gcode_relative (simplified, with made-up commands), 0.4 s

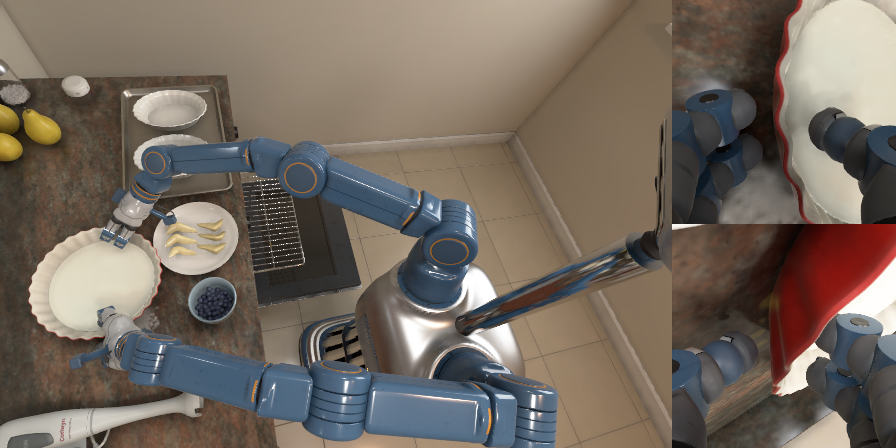R 731 -375 950, 62 35 -70, 15 82 55, 28, tips 0 -26 116, 15 25 118, -15 25 118. L 745 -138 955, 57 -43 -70, 5 -83 55, 27, tips 0 25 115, 15 -24 117, -15 -24 117. Camera 457 69 1792, -25 -41 -88, -96 22 17

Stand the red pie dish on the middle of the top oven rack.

T1 G91 G1 X0.0 Y0.0 Z0.0 A0.0 B0.0 C0.0 S14.6
T1 M100 (thumb) 0.0 7.7 0.3
T1 M100 (index) 0.0 -8.5 0.1
T1 M100 (middle) 0.0 -8.5 0.1
T2 G91 G1 X0.0 Y0.0 Z0.0 A0.0 B0.0 C0.0 S15.6
T2 M100 (thumb) 0.0 -6.2 0.0
T2 M100 (index) 0.0 7.5 0.1
T2 M100 (middle) 0.0 7.5 0.1
